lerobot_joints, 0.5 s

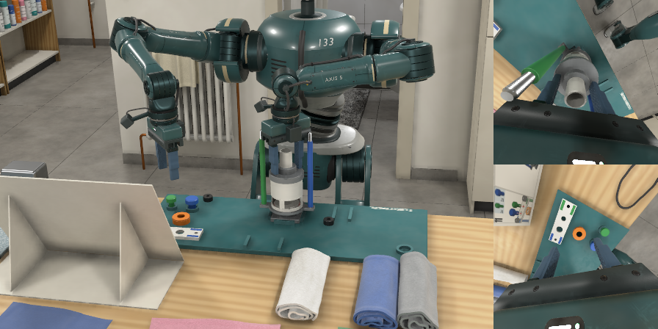R joints 116 44 -120 88 -71 79 -92, 512 -266 165, 0 1 -100, -77 -64 -1, 66. L joints 103 16 -100 95 102 -82 -60, 428 5 152, 0 0 -100, -66 75 0, 56. Torso joints 414. Base. Camera 2061 302 886, -89 -22 -40, -22 98 -4
{"right_j1.pos": 115.5, "right_j2.pos": 44.3, "right_j3.pos": -119.9, "right_j4.pos": 88.4, "right_j5.pos": -71.3, "right_j6.pos": 79.2, "right_j7.pos": -91.9, "right_grip.pos": 60, "left_j1.pos": 103.1, "left_j2.pos": 15.6, "left_j3.pos": -100.0, "left_j4.pos": 95.4, "left_j5.pos": 102.0, "left_j6.pos": -82.5, "left_j7.pos": -60.4, "left_grip.pos": 51, "t1.pos": 414.2, "forward.pos": 0.0, "left.pos": 0.0, "turn_left.pos": 0.0}

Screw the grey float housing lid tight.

{"right_j1.pos": 115.5, "right_j2.pos": 44.3, "right_j3.pos": -119.9, "right_j4.pos": 88.4, "right_j5.pos": -71.3, "right_j6.pos": 79.2, "right_j7.pos": -91.9, "right_grip.pos": 60, "left_j1.pos": 106.6, "left_j2.pos": 14.8, "left_j3.pos": -104.0, "left_j4.pos": 95.2, "left_j5.pos": 105.5, "left_j6.pos": -79.0, "left_j7.pos": -3.3, "left_grip.pos": 51, "t1.pos": 414.2, "forward.pos": -0.2, "left.pos": 0.1, "turn_left.pos": 0.0}
